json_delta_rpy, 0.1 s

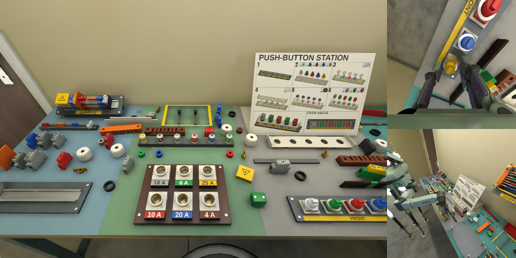R 613 -399 44, 0 1 -100, 62 78 1, 38. Base. Camera 232 31 484, 67 27 -69, 38 -93 0

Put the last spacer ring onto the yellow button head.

{"arm": {"position": {"x": 0.0, "y": 0.1, "z": 1.8}, "grip": 0.37}}
